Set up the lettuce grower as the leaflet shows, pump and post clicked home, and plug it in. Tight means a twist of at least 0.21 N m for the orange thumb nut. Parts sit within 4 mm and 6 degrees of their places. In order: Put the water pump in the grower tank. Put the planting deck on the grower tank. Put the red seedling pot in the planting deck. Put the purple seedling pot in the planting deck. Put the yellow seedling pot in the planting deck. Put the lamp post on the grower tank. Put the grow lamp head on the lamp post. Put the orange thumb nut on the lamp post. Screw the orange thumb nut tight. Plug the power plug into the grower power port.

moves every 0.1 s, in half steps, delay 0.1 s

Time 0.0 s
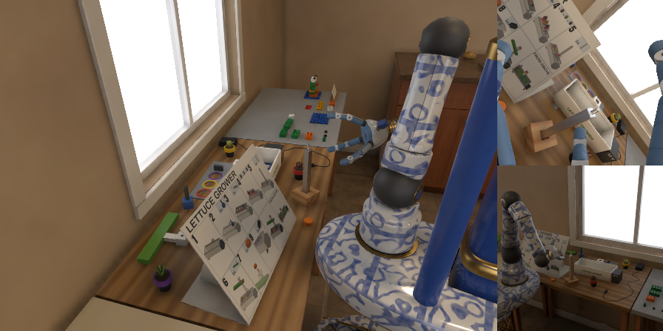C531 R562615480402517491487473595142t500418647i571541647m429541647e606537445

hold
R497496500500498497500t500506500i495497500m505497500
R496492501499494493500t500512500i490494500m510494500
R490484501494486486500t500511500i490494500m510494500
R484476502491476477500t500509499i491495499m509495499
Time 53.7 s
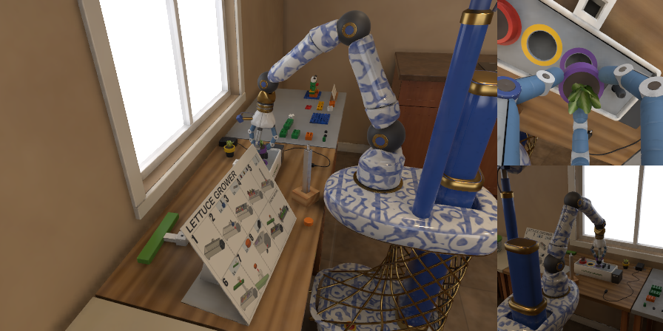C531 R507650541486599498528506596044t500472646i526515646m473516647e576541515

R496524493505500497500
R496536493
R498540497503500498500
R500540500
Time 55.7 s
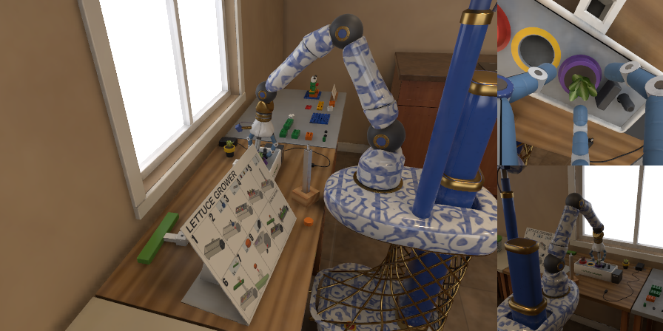C531 R506656540488599501528503596061t500462647i533519647m467520647e571543516

R498440504503490501500i501501500
R490438515507476503500t500499500
R471460545512464504500
R451486574516458507500
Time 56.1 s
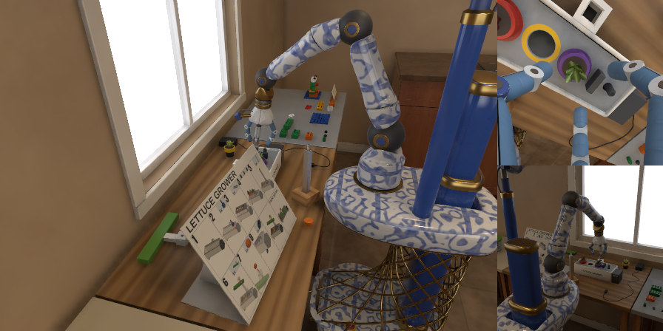C531 R505644543486599503517500599065t500459647i535520646m465521647e577540513

R437500586519454508500e469528549
R438502588520452507500
R441502589522454506500
R439502590522454506500
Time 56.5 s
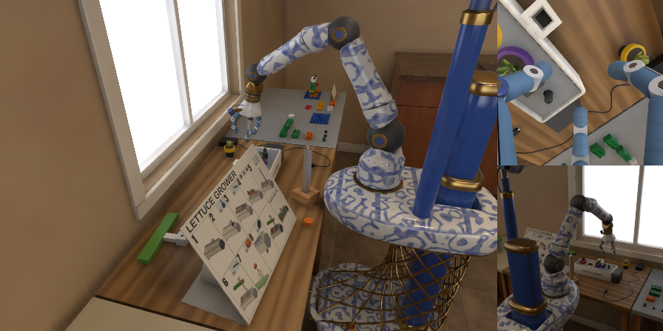C531 R492644561480597510484487598065t500459647i535520646m465521647e571546522

R438508588524454504500
R443520583525454503500
R447538576524456502500
R455552564521458499500
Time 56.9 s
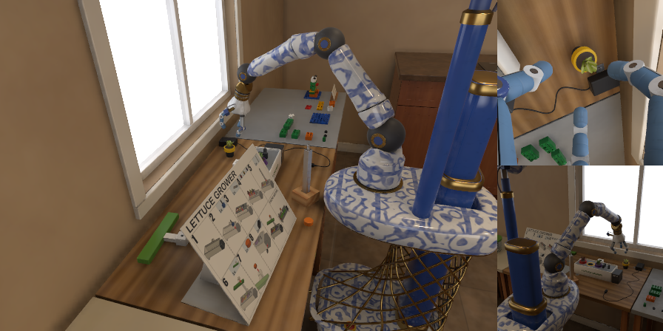C531 R479646579473595518453471584065t500459647i535520646m465521647e564555532

R467548546516468500500
R480534528512480500500
R491516512507490500500
R498506504
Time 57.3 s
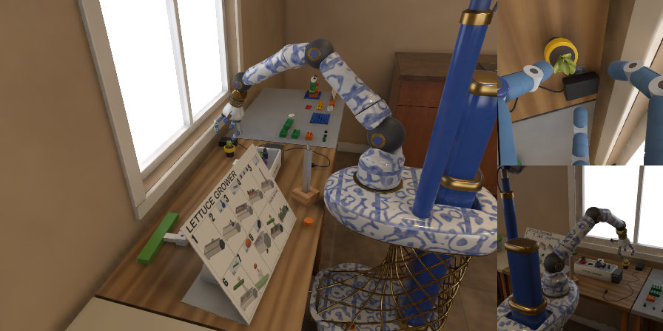C531 R473655588470593521437464569065t500459647i535520646m465521647e558564539

hold
R500500500
R500502500
R502516499496500493500
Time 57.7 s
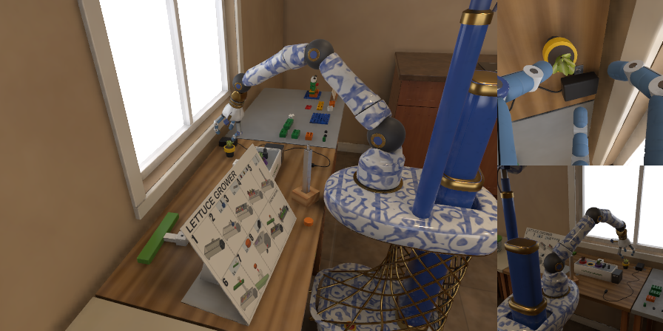C531 R473655588470593522437463568065t500459647i535520646m465521647e558565540

R503534498491500485500
R502552499487500478500
R500560500485502474500
R497556499489502478500
